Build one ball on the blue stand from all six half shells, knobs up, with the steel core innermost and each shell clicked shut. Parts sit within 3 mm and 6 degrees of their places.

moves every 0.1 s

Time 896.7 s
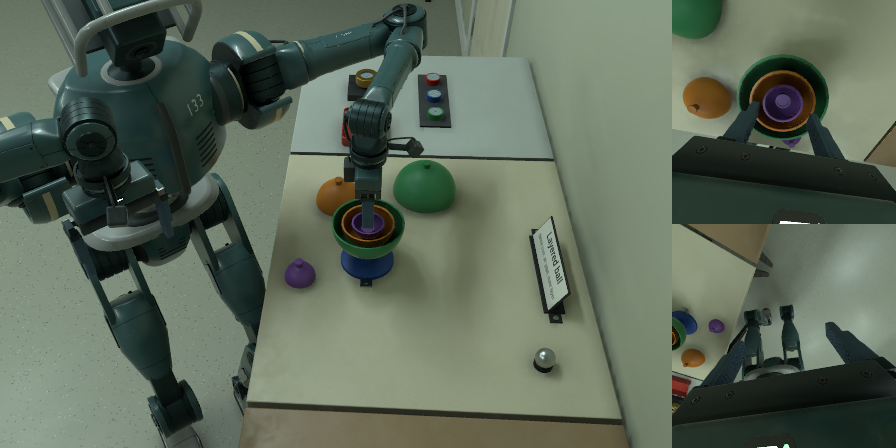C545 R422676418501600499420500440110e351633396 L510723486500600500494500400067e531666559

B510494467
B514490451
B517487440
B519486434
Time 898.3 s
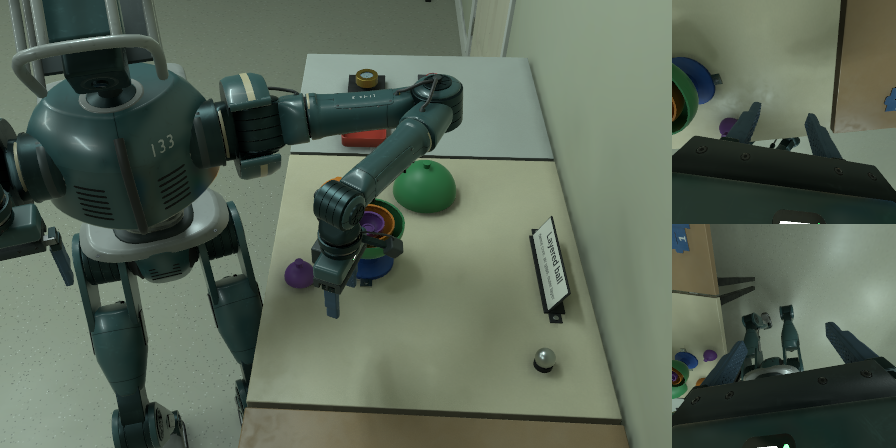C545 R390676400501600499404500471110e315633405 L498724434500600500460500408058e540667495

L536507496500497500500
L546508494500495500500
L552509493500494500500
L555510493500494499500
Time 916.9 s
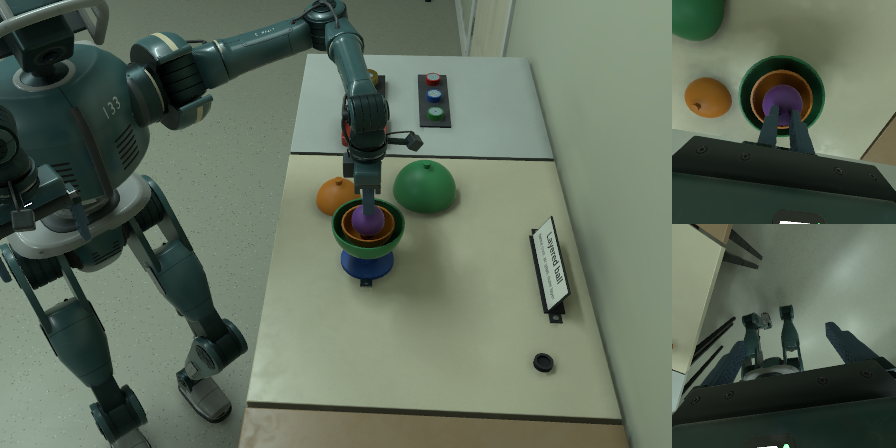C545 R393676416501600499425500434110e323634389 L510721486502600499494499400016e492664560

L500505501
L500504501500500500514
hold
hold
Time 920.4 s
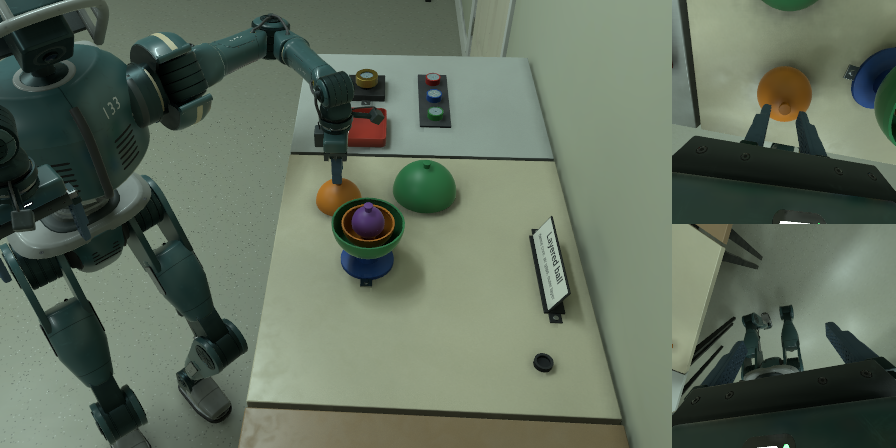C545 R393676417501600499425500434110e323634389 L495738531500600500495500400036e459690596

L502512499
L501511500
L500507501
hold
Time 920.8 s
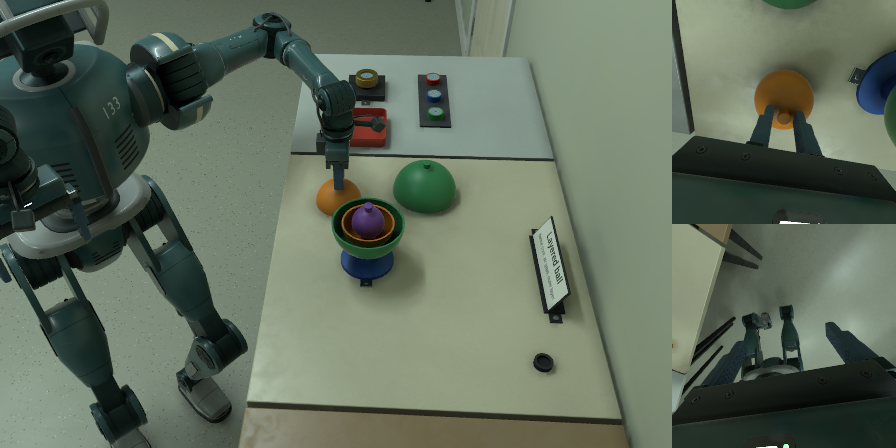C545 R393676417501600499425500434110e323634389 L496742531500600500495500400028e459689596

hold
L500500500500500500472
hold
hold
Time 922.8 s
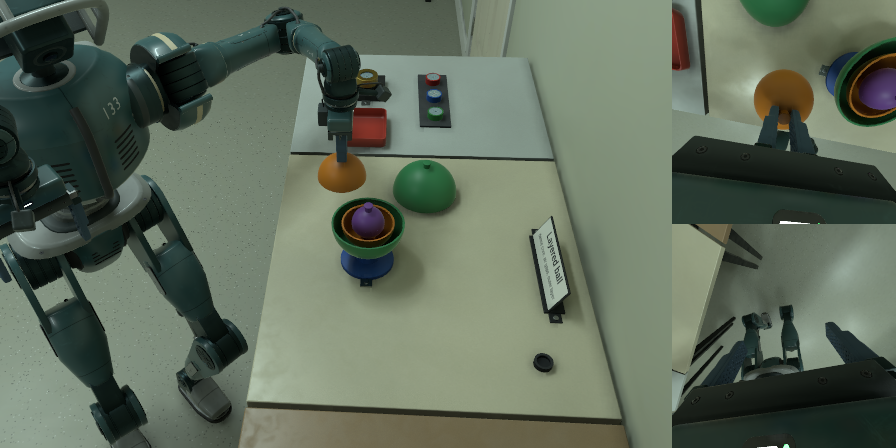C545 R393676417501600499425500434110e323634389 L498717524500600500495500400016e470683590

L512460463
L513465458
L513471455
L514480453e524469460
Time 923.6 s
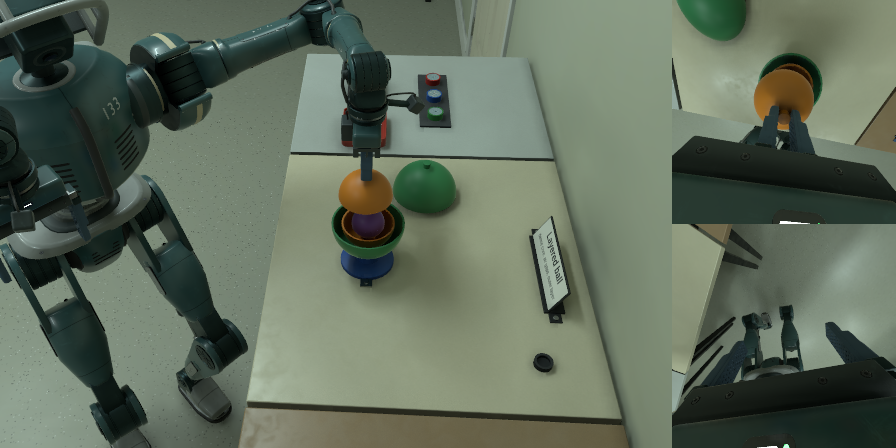C545 R393676416501600499425500434110e323634389 L509704489500600501495501400016e491662560

L503530493
L501520499
L500510500
L500504500
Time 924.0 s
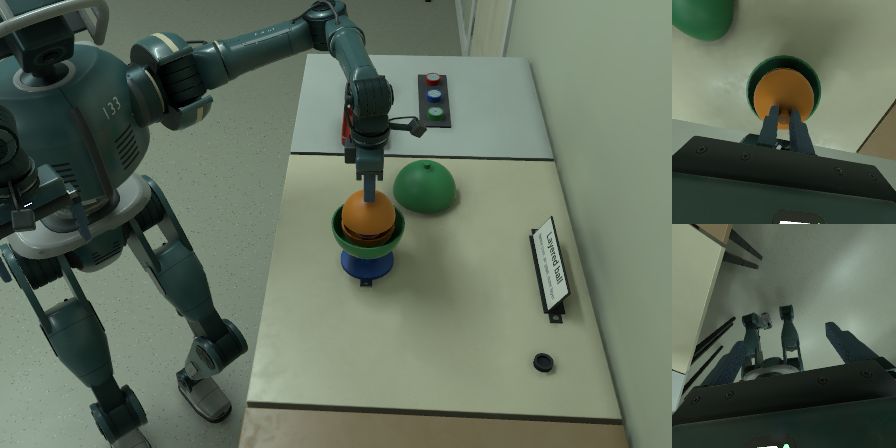C545 R393676417501600499425500434110e323634389 L510713487500600500495500400016e492663559

hold
hold
hold
L500503501
L499507501
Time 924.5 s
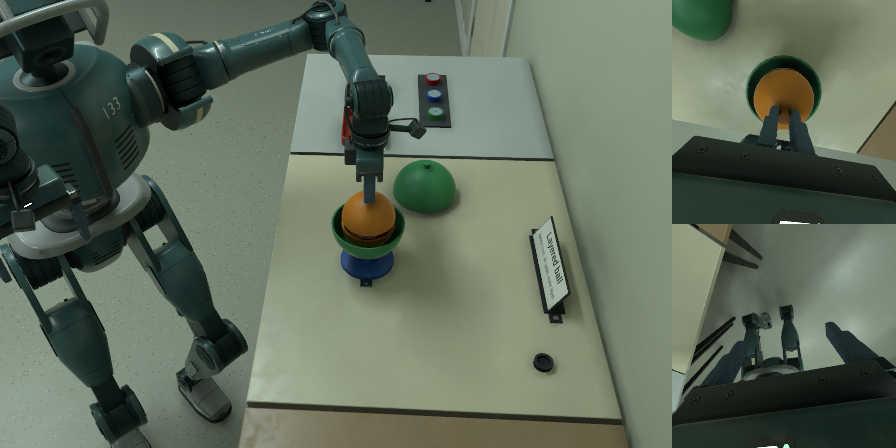C545 R393676416501600500425500434110e323634389 L510714487500600500495500400016e492664560

L499509501
L500508500
L500509500
L500512500
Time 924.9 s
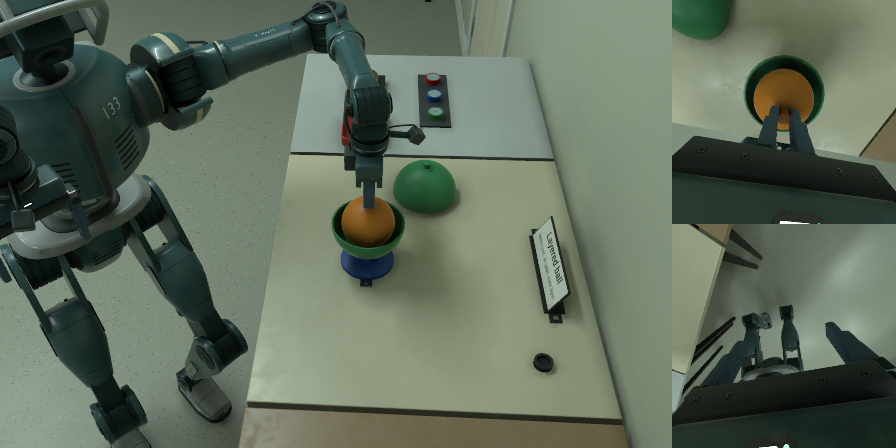C545 R393676417501600499425500434110e323634389 L510717487500600500495500400016e492665560

L500516501
L500521501
L500522501
hold
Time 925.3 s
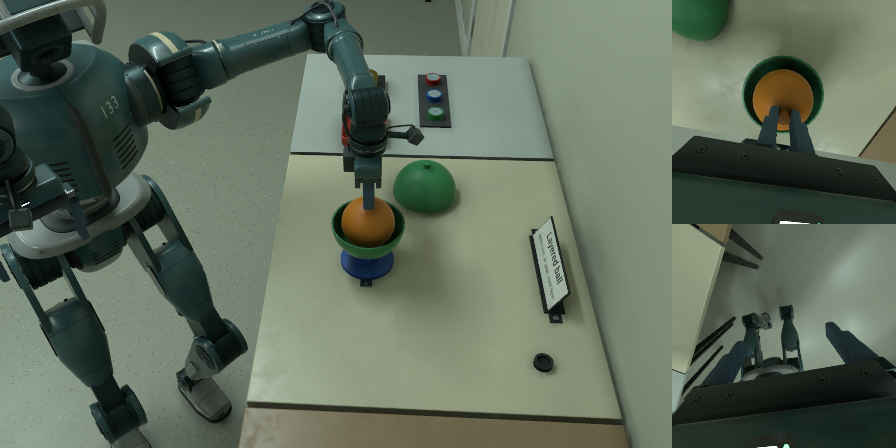C545 R392676417501600499425501434110e323634389 L510717487502600499495499400016e492665560

hold
L500510501501500501500
L500501500500500500500
L500496500
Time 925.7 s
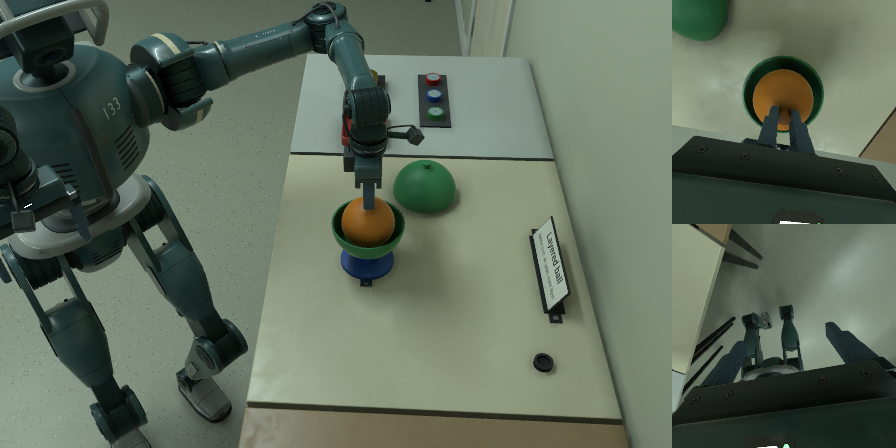C545 R393676416501600500425500434110e323634389 L510717487501600499495499400016e492665560

L500493500
L500492500
L500494499
L500497499
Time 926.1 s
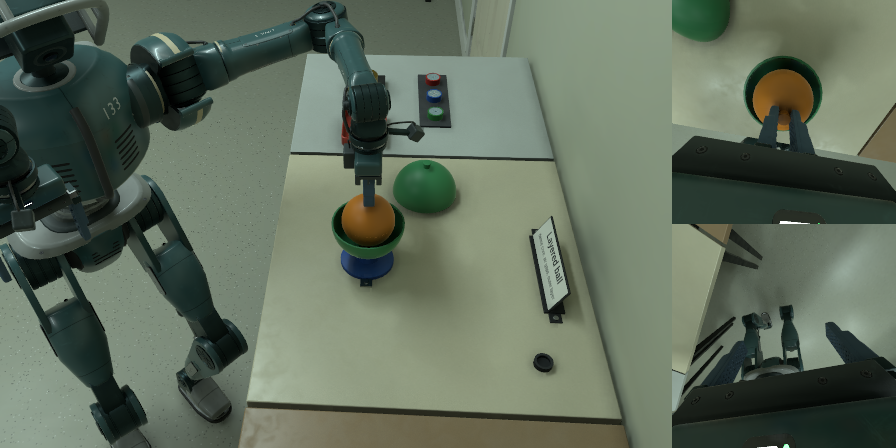C545 R393675417501600499425500434110e323634389 L510715487501600499495499400016e492665560

hold
hold
L499502500
L499504500
L499504500
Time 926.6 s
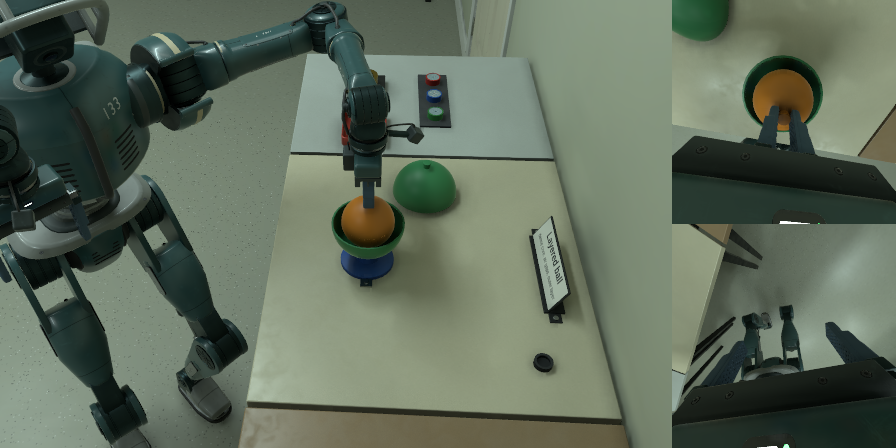C545 R393676417501600499425500434110e323634389 L510717487502600499495499400016e492665560

L500503500500500500514
hold
hold
hold
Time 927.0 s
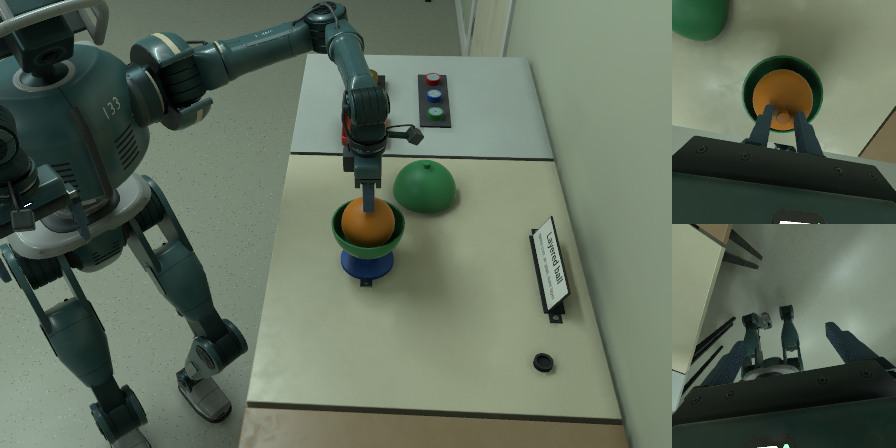C545 R393676417501600499425500434110e323634389 L510717487502600499495499400030e492665560

hold
hold
L500492501
L501484504
L507485513
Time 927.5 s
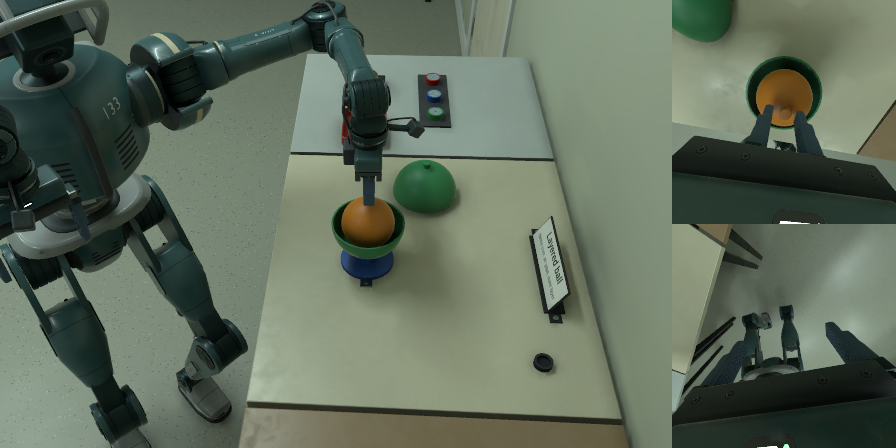C545 R393676416501600500425500434110e323634389 L510713488502600499495499400030e492665561

L515490522500500500506
L522499532
L526507538501500501500
L527511541
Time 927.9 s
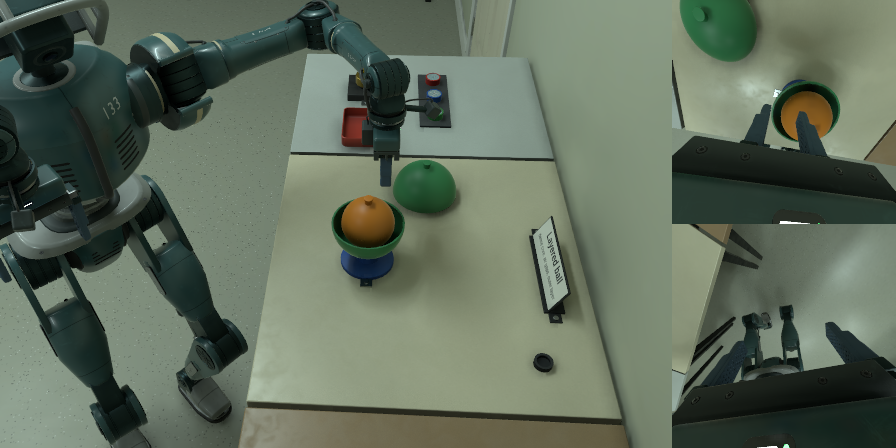C545 R393676417501600500425500434110e323634389 L520713502501600499495499400036e488668569

L528512541
L528512541
L527513540501500500500
L527513540
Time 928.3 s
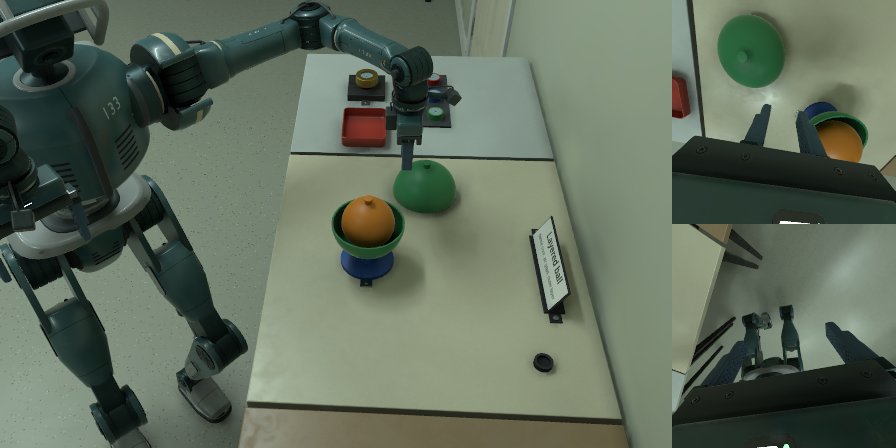C545 R393676417501600500425500434110e323634389 L532719520500600499495499400036e483673576

L527514540
L526517538
L523520533501500500500
L516522524
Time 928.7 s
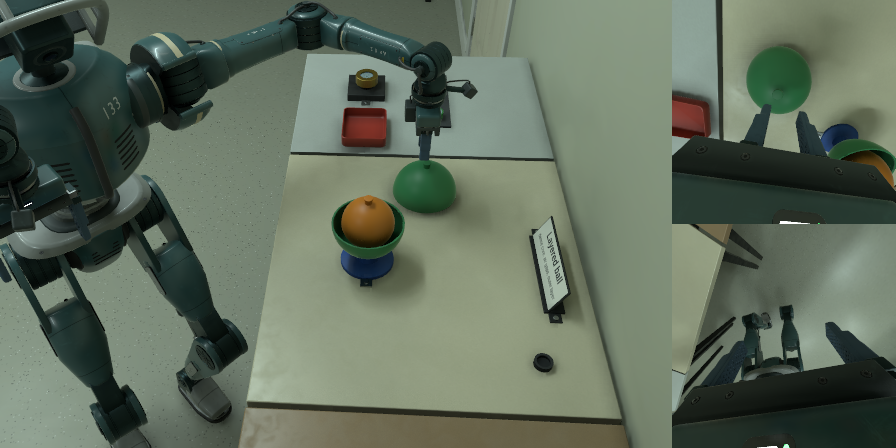C545 R393676417501600499425500434110e323634389 L542726536500600500495500400036e481674579

L509521514
L504514506
L502507502
L500503500
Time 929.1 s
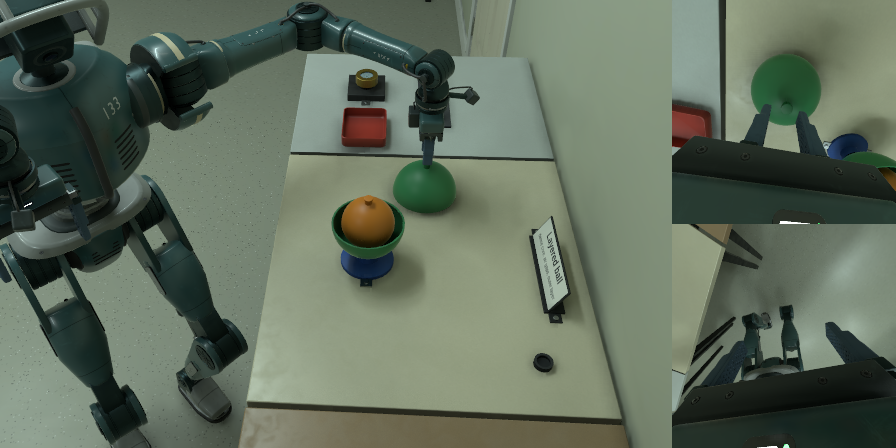C545 R393676416501600500425500434110e323634389 L544732538500600500495500400036e481675579

L500502499
hold
hold
hold
L501506498
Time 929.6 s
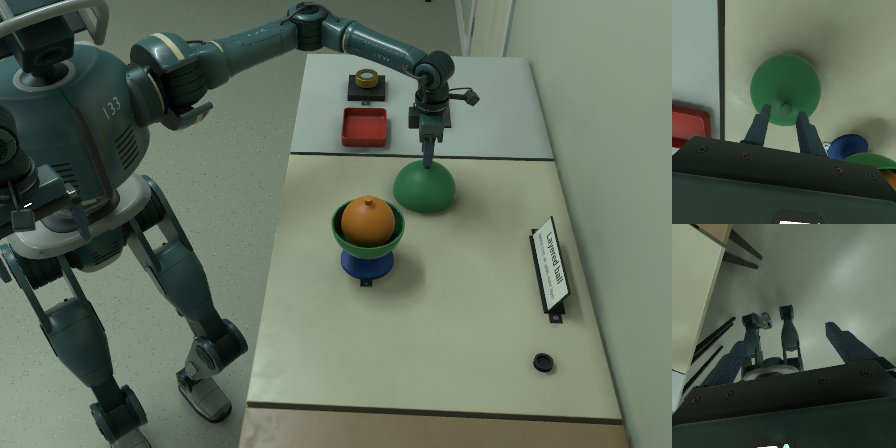C545 R393676417501600499425500434110e323634389 L544732538500600500495500400036e481675579

L502511497500500500492
L502514498
L500512499
L500507500
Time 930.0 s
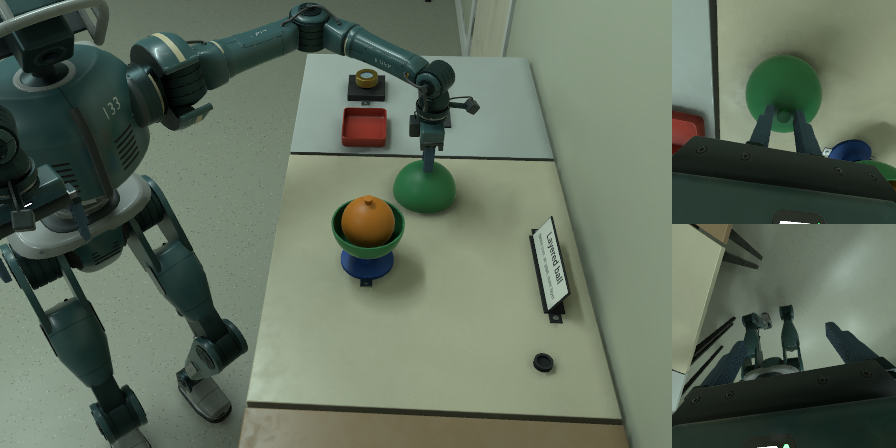C545 R393676417501600499425500434110e323634389 L544737537500600500495500400028e482675578

L500502500
hold
L500500500500500500472
hold
hold
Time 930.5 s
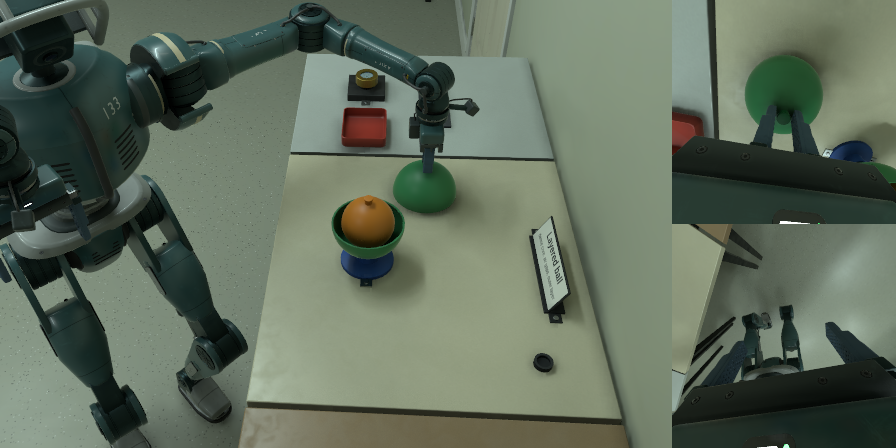C545 R393676417501600499425500434110e323634389 L544738537500600500495500400018e482675578

hold
hold
hold
L500491500
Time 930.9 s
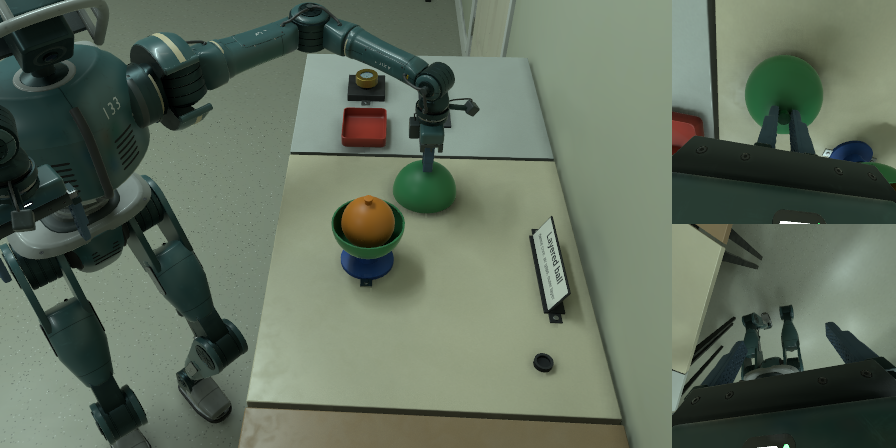C545 R393676417501600499425500434110e323634389 L544738537500600500495500400017e482675578

L499479499
L497466496
L495456494
L492452489
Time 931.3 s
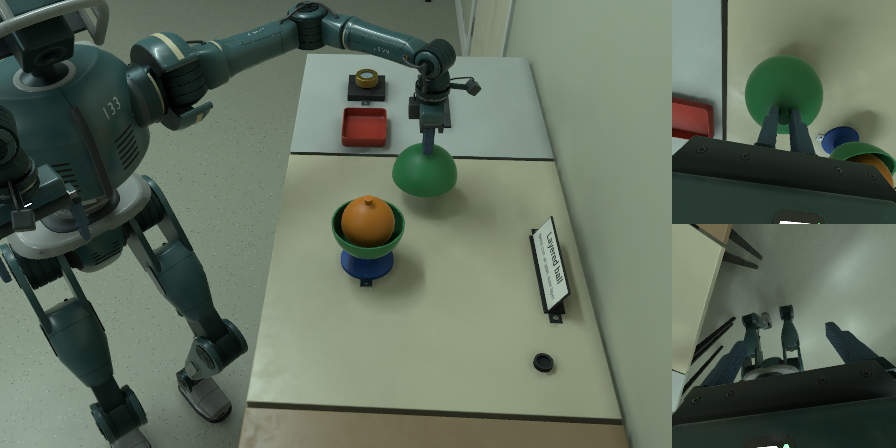C545 R393676417501600499425500434110e323634389 L543722535500600500495500400017e482674579

L488452483
L484455477
L481459473
L479464469
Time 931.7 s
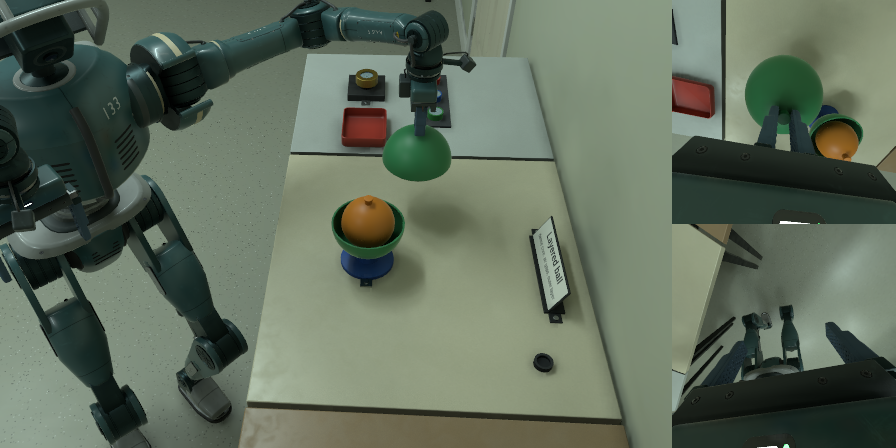C545 R393676417501600499425500434110e323634389 L536703525501600500495500400017e484672575

L477468466
L474473463
L473476461e508486483
L472481459
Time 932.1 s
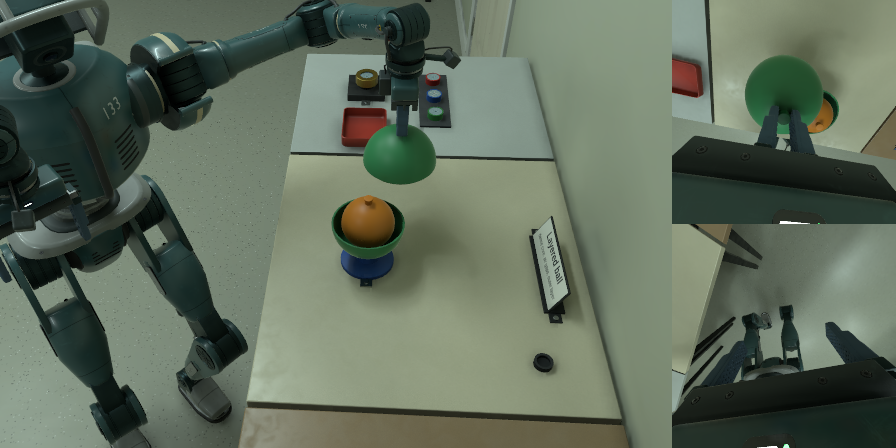C545 R393676417501600499425500434110e323634389 L525692509501600501495501400017e488667568

L472486459
L472498459
L474509461
L479524469
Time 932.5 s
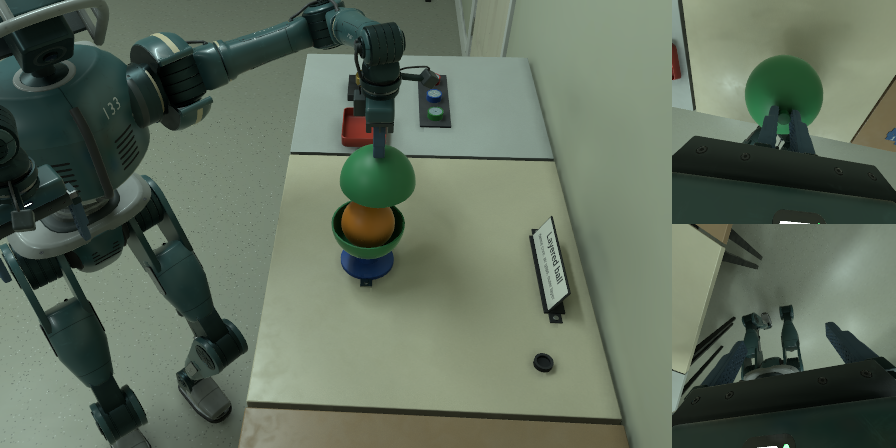C545 R393676416501600499425500434110e323634389 L513693491500600501495501400017e492663559

L485535479
L492536489499500500500
L497529496
L499517499
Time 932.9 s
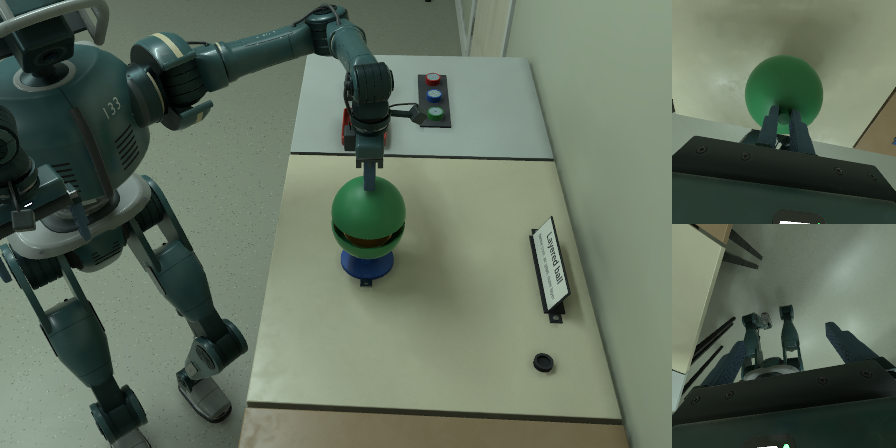C545 R393676417501600499425500434110e323634389 L510707487500600500495500400017e493666558

L500508500
L500503500
hold
L500500500
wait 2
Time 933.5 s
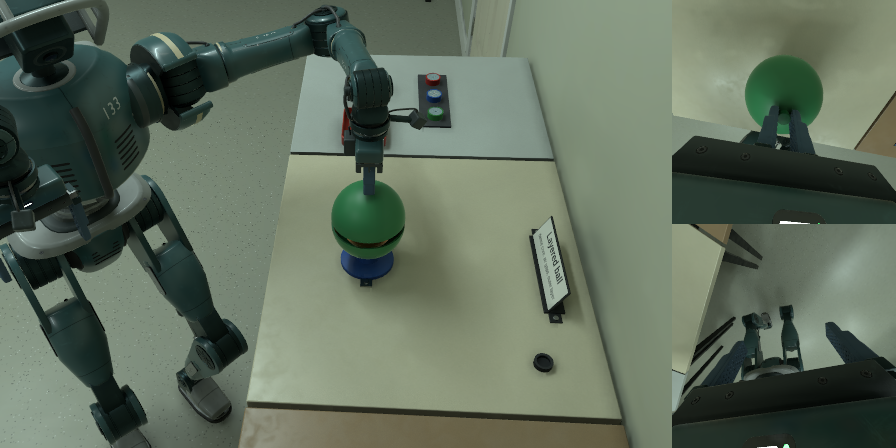C545 R393676416501600500425500434110e323634389 L510708487500600500495500400017e493667559

L500503500
L500506499
L500507499
L500508500e499498502
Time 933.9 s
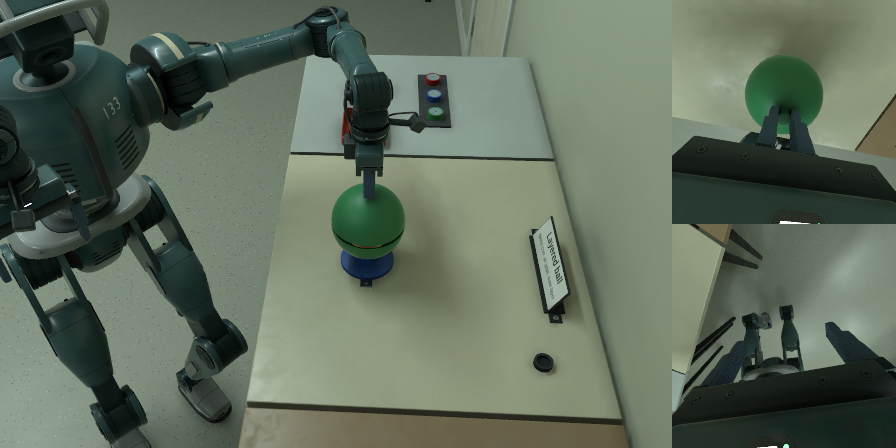C545 R393676417501600500425500434110e323634389 L510710487500600500495500400017e493667559

L500510500
L500511500
L500515500
L500520500
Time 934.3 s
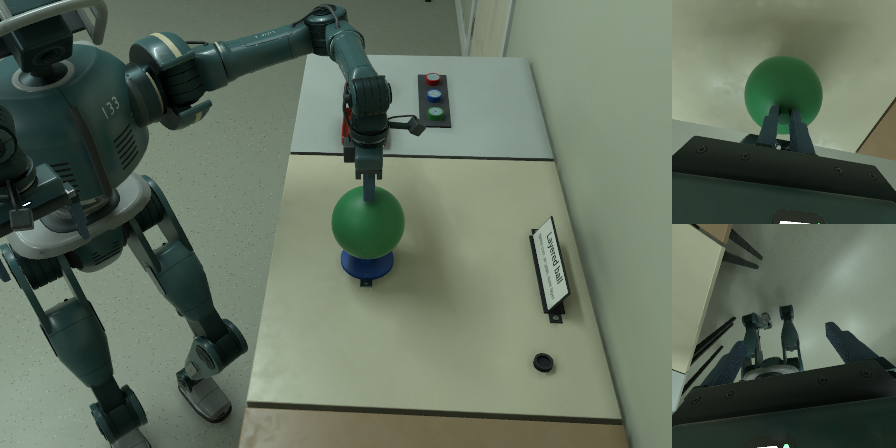C545 R392675417501600499425500434110e323634389 L510712487501600499495500400017e492667559

L500521500
hold
hold
L500510501501500501500
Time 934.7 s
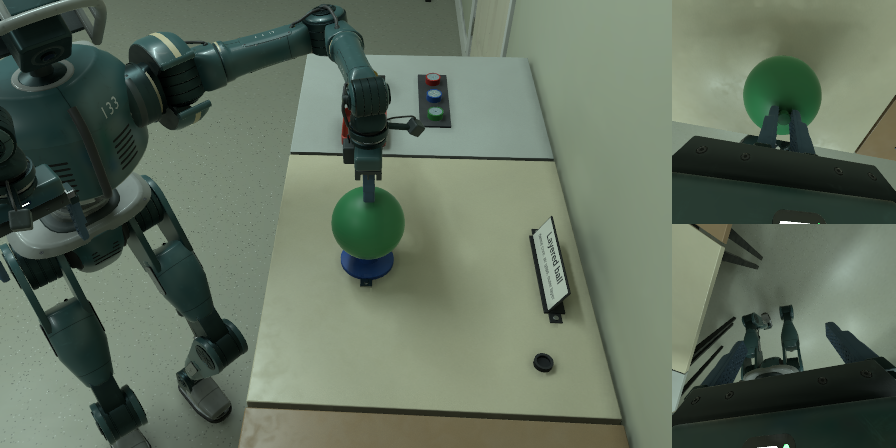C545 R392676417501600499425500434110e323634389 L510712486502600499495499400017e492667559

L500501500500500500500
L501496500
L500493499
L500491499
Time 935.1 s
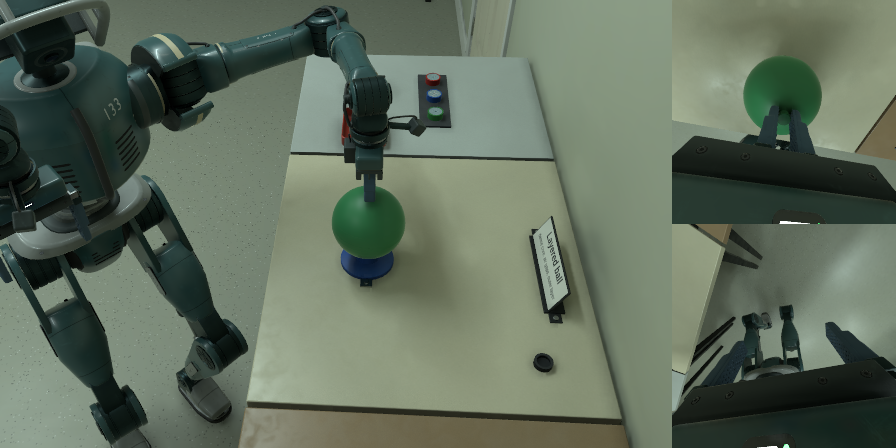C545 R393676416501600500425500434110e323634389 L510712487501600499495499400017e492667559

hold
hold
hold
hold
L498500501
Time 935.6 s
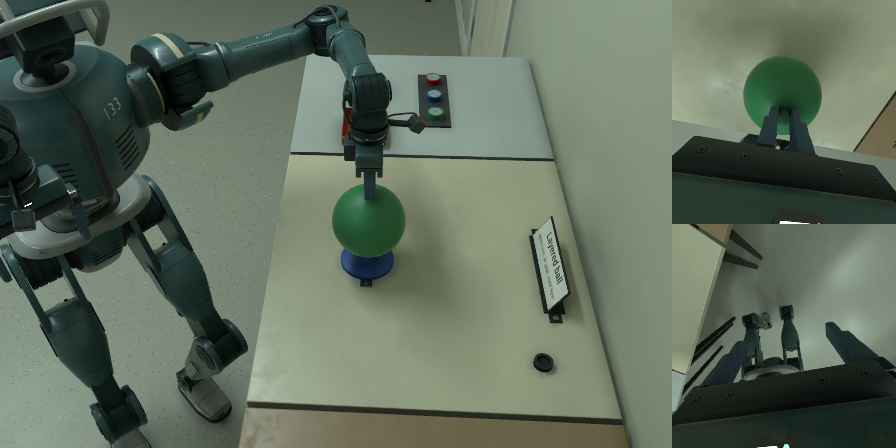C545 R393676417501600499425500434110e323634389 L510711486502600499495499400017e492667559

L497503502
L498504502
L499502500500500500513
L499500500
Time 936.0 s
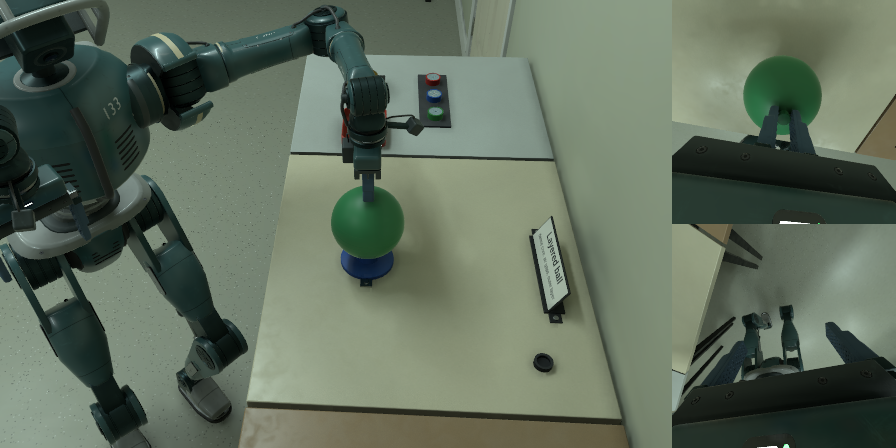C545 R393676417501600499425500434110e323634389 L510712487502600498495498400021e492667560

hold
hold
hold
hold
L500490500
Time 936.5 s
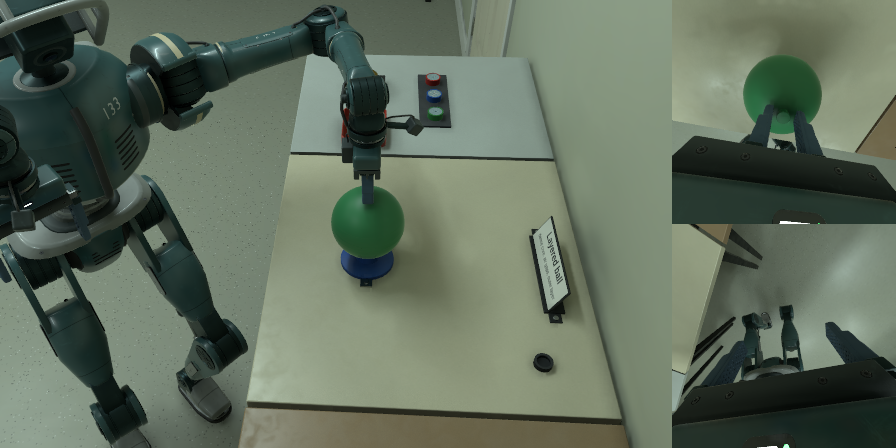C545 R393676417501600500425500434110e323634389 L509712487502600498495499400030e492667560

L500478500
L500466500
L500460500
L500465500
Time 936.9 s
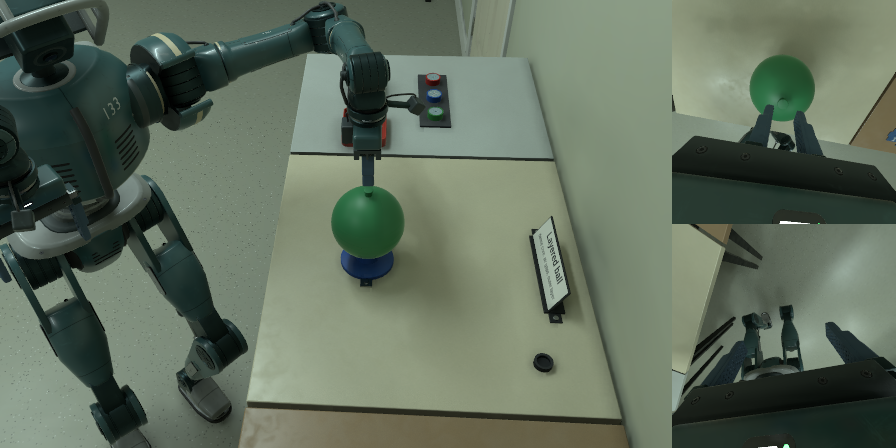C545 R393676416501600500425500434110e323634389 L510699487502600498495499400030e492664558

L500475500
L500487500
hold
hold
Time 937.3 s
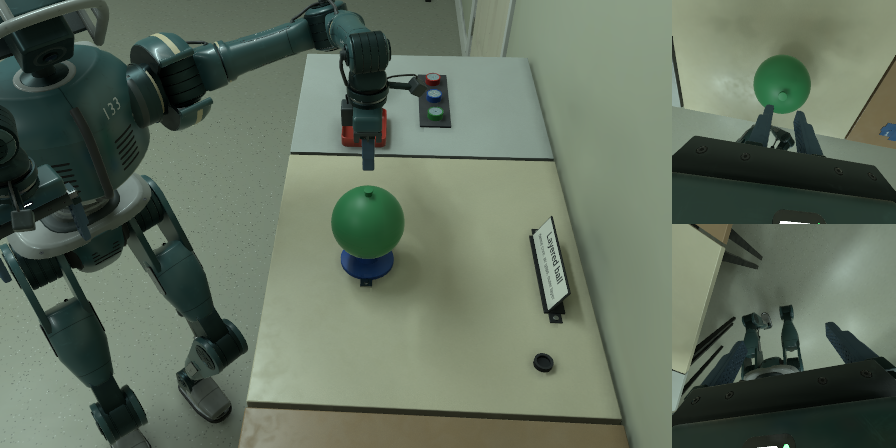C545 R393676417501600499425500434110e323634389 L510692487502600499495499400030e493662557

hold
hold
hold
hold
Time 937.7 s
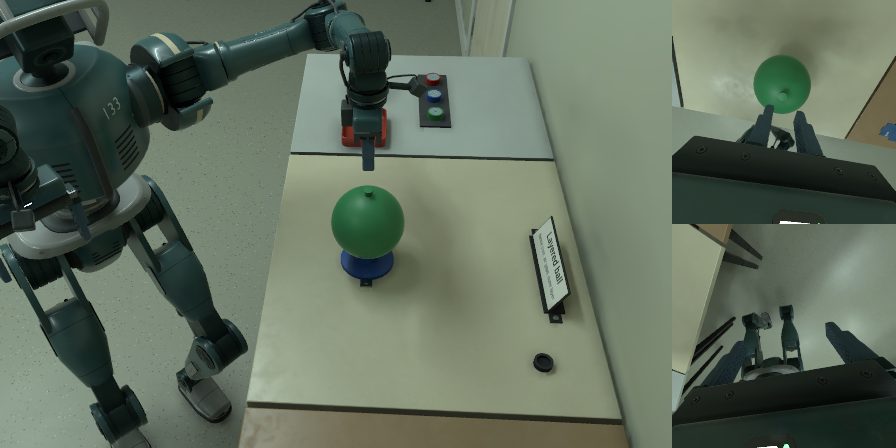C545 R393676417501600499425500434110e323634389 L510692487502600499495499400030e493662557

hold
hold
hold
hold
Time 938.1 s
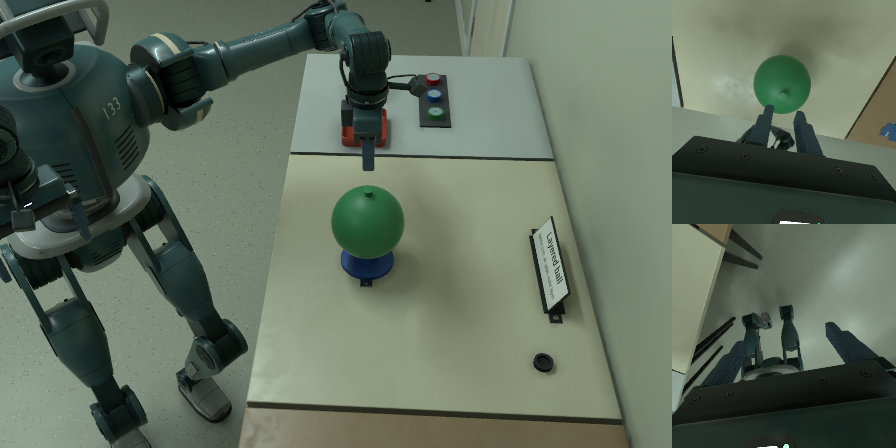C545 R393676417501600499425500434110e323634389 L510692487502600499495499400030e493662557

done
